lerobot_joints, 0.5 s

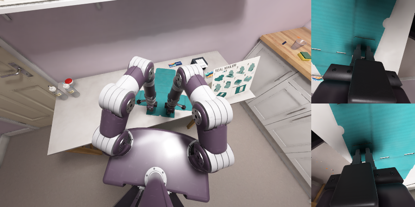R joints -23 46 35 91 2 7 -69, 380 -50 23, 1 1 -100, 100 0 1, 16. L joints -16 43 39 93 -1 5 -73, 378 98 22, 0 0 -100, -100 0 0, 16. Torso joints 807. Base. Camera 6 9 843, 46 7 -88, 14 -99 0
{"right_j1.pos": -23.5, "right_j2.pos": 45.8, "right_j3.pos": 35.3, "right_j4.pos": 91.5, "right_j5.pos": 1.8, "right_j6.pos": 6.9, "right_j7.pos": -68.6, "right_grip.pos": 17, "left_j1.pos": -16.0, "left_j2.pos": 43.5, "left_j3.pos": 38.5, "left_j4.pos": 93.0, "left_j5.pos": -0.6, "left_j6.pos": 5.0, "left_j7.pos": -73.2, "left_grip.pos": 17, "t1.pos": 806.8, "forward.pos": 0.0, "left.pos": 0.0, "turn_left.pos": 0.0}

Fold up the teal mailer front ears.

{"right_j1.pos": -15.7, "right_j2.pos": 35.5, "right_j3.pos": 37.1, "right_j4.pos": 100.7, "right_j5.pos": 2.8, "right_j6.pos": 6.3, "right_j7.pos": -77.4, "right_grip.pos": 0, "left_j1.pos": -10.5, "left_j2.pos": 31.7, "left_j3.pos": 36.7, "left_j4.pos": 101.6, "left_j5.pos": -2.2, "left_j6.pos": 10.2, "left_j7.pos": -77.2, "left_grip.pos": 90, "t1.pos": 806.9, "forward.pos": 0.0, "left.pos": -0.2, "turn_left.pos": 0.0}
